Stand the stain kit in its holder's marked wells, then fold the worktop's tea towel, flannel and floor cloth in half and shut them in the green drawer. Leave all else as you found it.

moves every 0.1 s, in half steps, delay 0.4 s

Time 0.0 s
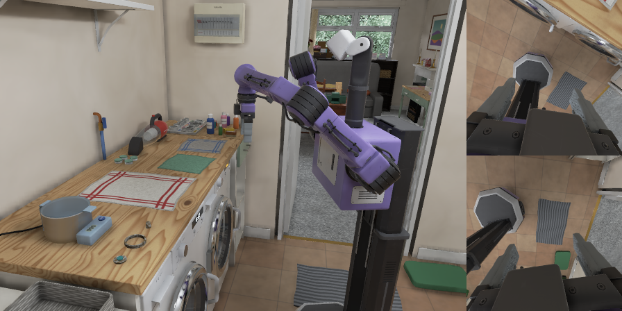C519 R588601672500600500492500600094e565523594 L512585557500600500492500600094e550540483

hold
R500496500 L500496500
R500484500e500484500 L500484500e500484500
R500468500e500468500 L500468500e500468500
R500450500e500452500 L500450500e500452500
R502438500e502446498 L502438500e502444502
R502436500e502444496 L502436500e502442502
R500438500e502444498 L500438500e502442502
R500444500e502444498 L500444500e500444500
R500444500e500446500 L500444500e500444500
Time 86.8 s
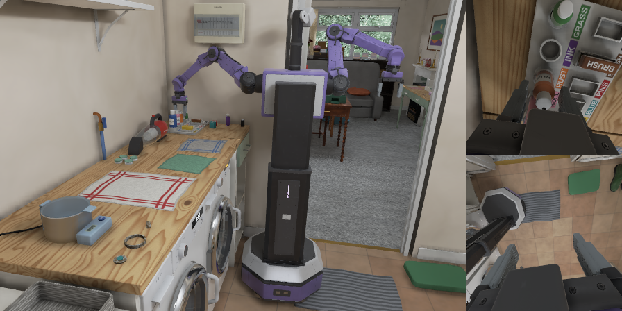C519 R710572721500600500599500489094e638493757 L411622816500600500599500483052e474522782

L594478521
L605498524e572462515
L609506525
L611508525
L611508525
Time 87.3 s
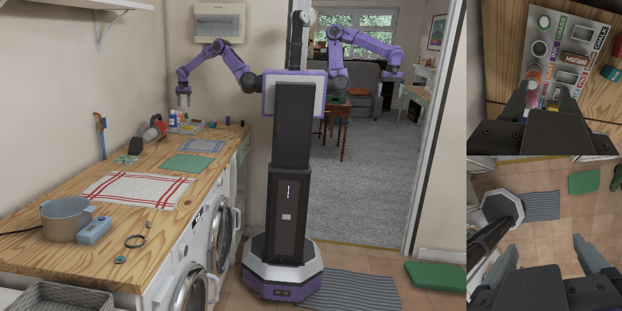C519 R710572721500600500599500489094e638493757 L424609819500600500599500483052e483511781

L611508525
L609508525
L609510525
L609510525
L611510523e567488507
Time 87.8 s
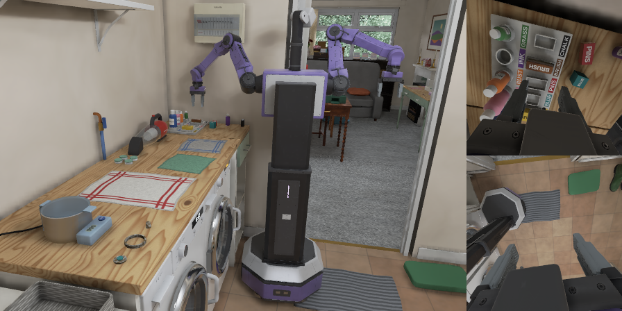C519 R710572721500600500599500489094e638493757 L444611823500600500599500483052e498505783

L609512523e567492507
L609520521500502500500
L604528520500504500500
L594532517500506500500
L580534514
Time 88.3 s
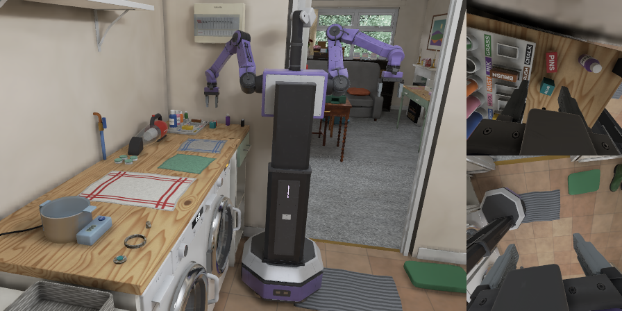C519 R710572721500600500599500489094e638493757 L467613829500600500599500483052e512502784

L563530512500504498500
L547522507500504498500
L527512505
L512506501
L504502500
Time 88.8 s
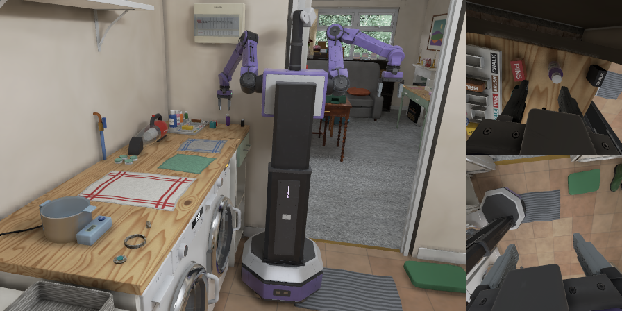C519 R710573721500600500599500489094e638493757 L486619832499600500598501480052e522503786

hold
hold
L500510502
L498520502
L498538502
L496550502
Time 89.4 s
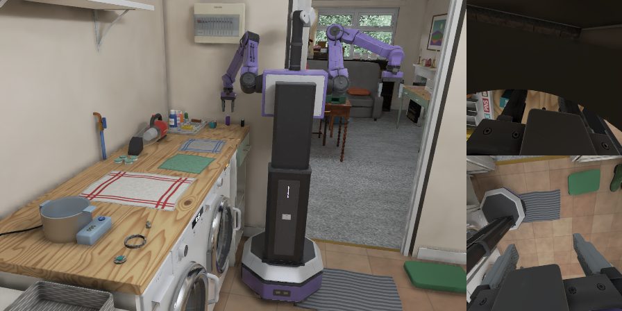C519 R710572721500600500599500489094e638493757 L490621832500600500598500479052e523503787

L498556502
L498556502502500500500e485532530
L500546500
L500534500
hold
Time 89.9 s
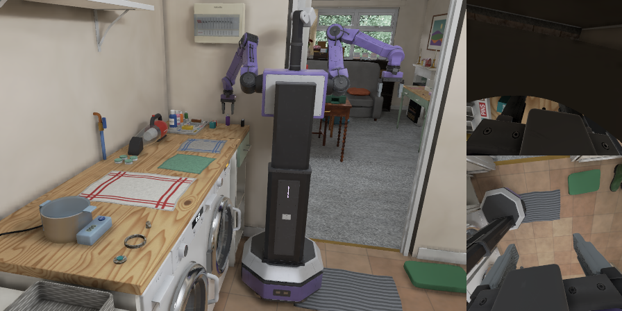C519 R710572721500600500599500489094e638493757 L490627833500600499598500479052e520507791

L500508500
hold
hold
hold
L500500500500498500497
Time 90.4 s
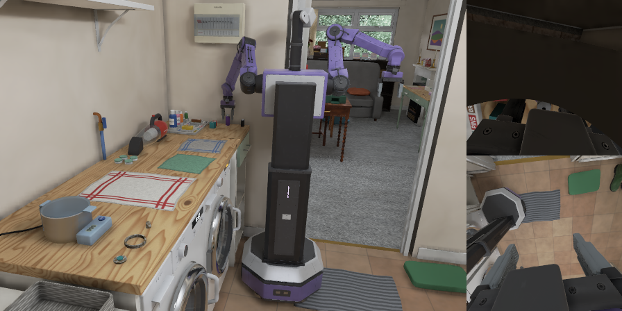C519 R710572721500600500599500489094e638493757 L490635833500600500598500479052e519511795

hold
L500500500500500500497
hold
L500498500500500500497
hold
L500500498500500500497
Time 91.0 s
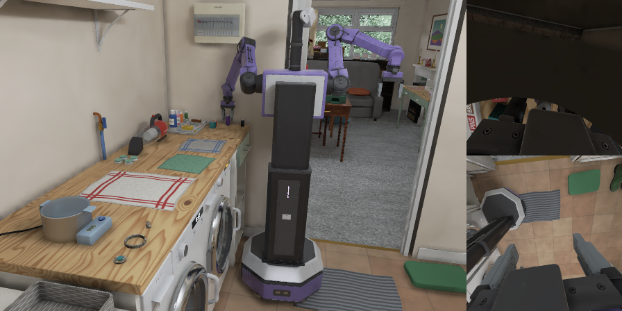C519 R710572721500600500599500489094e638493757 L490635833500600500598500480047e519511795

L500500498
L500500500500500500497
hold
L500500500500500500497
hold
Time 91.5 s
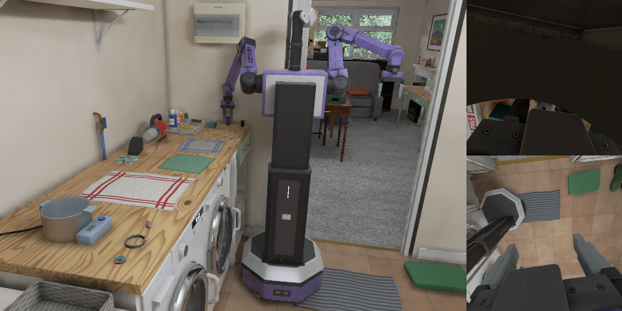C519 R710572721500600500599500489094e638493757 L490635833500600500598500480041e519511795

L500500500500500500497
hold
L500500500500500500497
hold
L500500500500500500497
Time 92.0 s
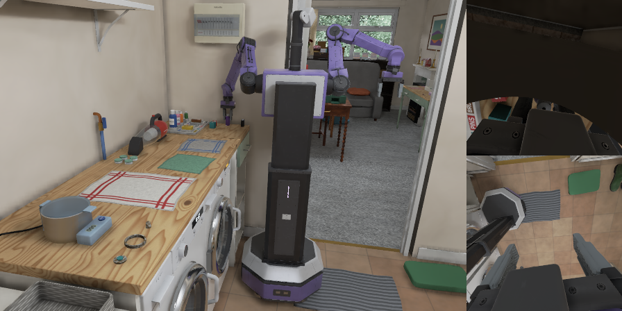C519 R710572721500600500599500489094e638493757 L490635833500600500598500480032e519511795

hold
L500500500500500500497
L500500500500500500497
L500500500500500500497
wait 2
L498480498500500500497
L496458498
L494428497
L487412495
L463412494
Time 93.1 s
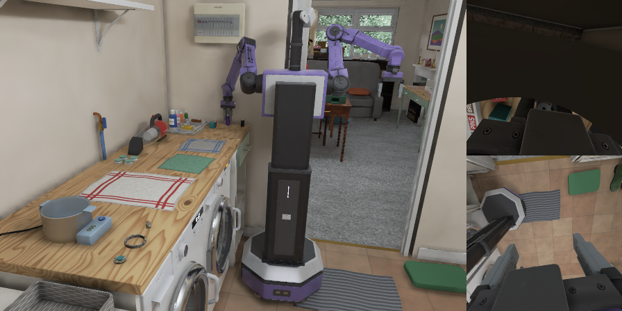C519 R710572721500600500599500489094e638493757 L490635833500600500598500480029e519511794

L433426493e483474470
L403450492e459490488
L385472491e442504500
L377486492e430514507
L374492490e426520507
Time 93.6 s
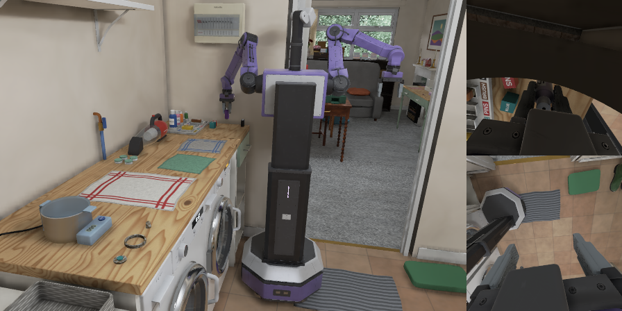C519 R710573721500600500599500489094e638493757 L486620832500600501598500480029e520503786

L376492490500498500500
L376492490
L377490492
L377492492
L374492490
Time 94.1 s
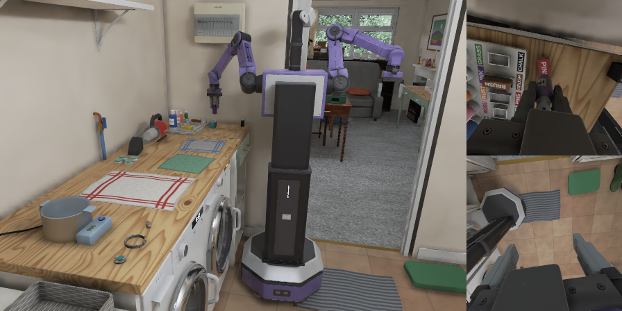C519 R710572721500600500599500489094e638493757 L462615831501600500598500480029e506505787

L374494490
L377502496500498502500
L383514499e428568507
L404534503
L428548505
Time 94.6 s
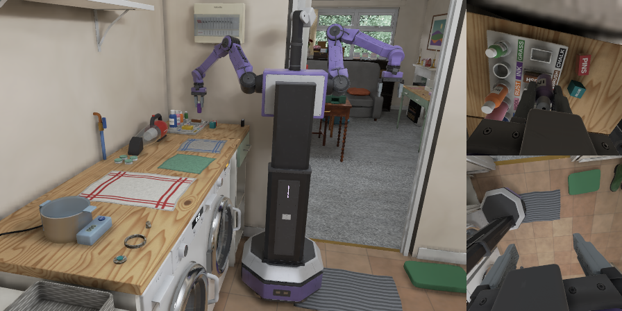C519 R710572721500600500599500489094e638493757 L436613829501600500598499480029e489512786

L458552504
L480546504
L496530502
hold
L502504502500500500500
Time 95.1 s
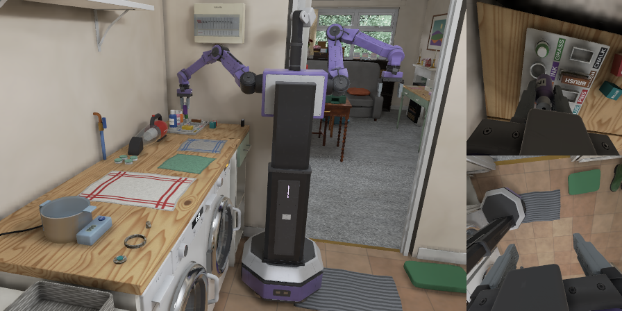C519 R710572721500600500599500489094e638493757 L414619829501600500598499481029e476526788

hold
hold
L500500500
hold
L502502498
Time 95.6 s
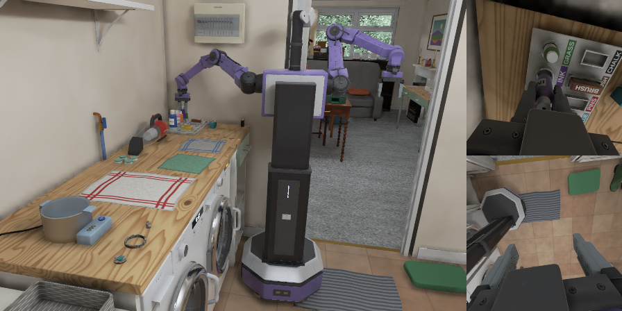C519 R710573721500600500599500489094e638493757 L414623830500600500598500481029e475529788

L502506500
L502508500
L500510500
L500512500
L500512500
L500512500
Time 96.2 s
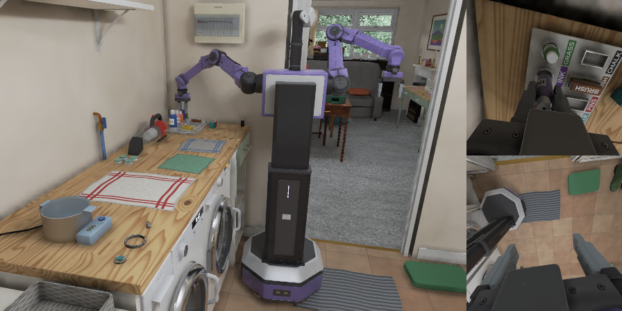C519 R710572721500600500599500489094e638493757 L414624830500600500598500481029e475529788

L500512500
L500514500
L502514500
L502512500
L502512500
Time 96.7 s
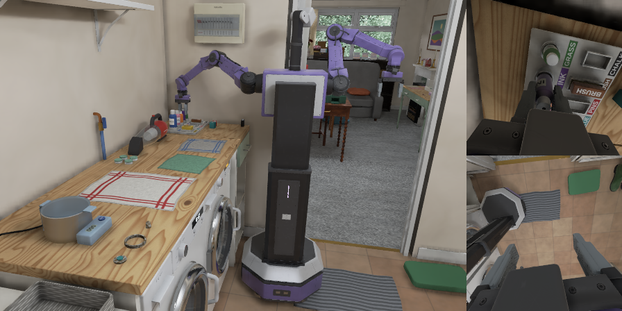C519 R710572721500600500599500489094e638493757 L414627830500600500598500481029e474531789

L500512500
L500512500
L500510500
L500508500
L500506500
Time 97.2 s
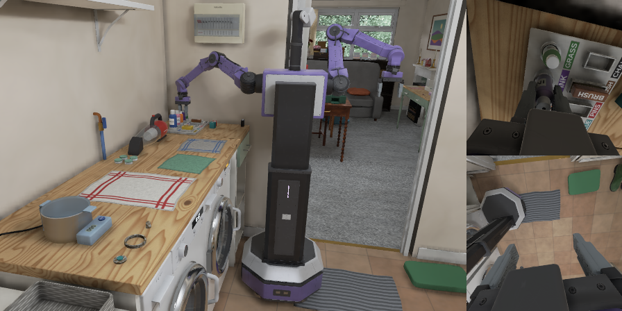C519 R710572721500600500599500489094e638493757 L414629830500600500598499481029e474532789

L502504500
hold
hold
L500500500
hold
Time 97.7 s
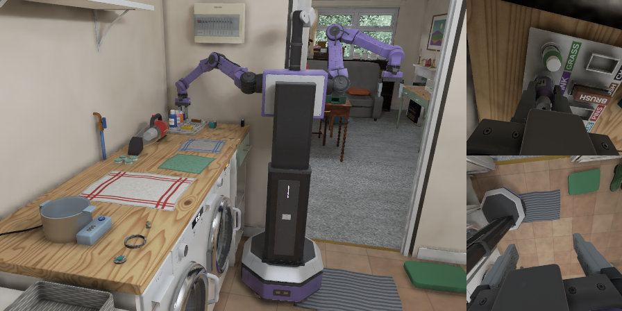C519 R710573721500600500599500489094e638493757 L414631830500600500598500481029e473533789

hold
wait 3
L500500500500500500521
hold
hold
hold
